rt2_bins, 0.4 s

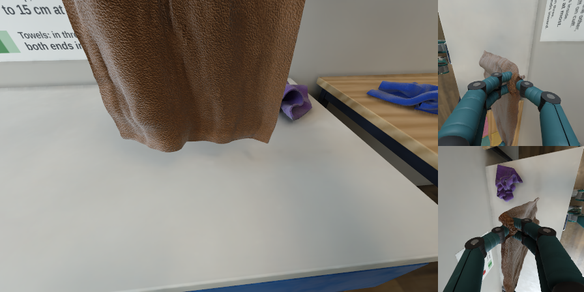R 421 -104 1268, 41 -1 -91, -91 -1 -41, 0, tips 0 -8 146, 12 6 146, -12 7 147. L 427 106 1271, 43 0 -90, 90 -1 43, 0, tips 0 12 146, 12 -5 146, -12 -5 145. Base. Head -6 40. Camera 193 -9 1052, 76 -8 -65, -10 -100 0

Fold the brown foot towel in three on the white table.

0 128 128 128 128 128 128 255 128 128 128 128 128 128 128 128 128 128 128 128 128 128 128 255 128 128 128 128 128 128 128 128 128 114 162 128 128 128
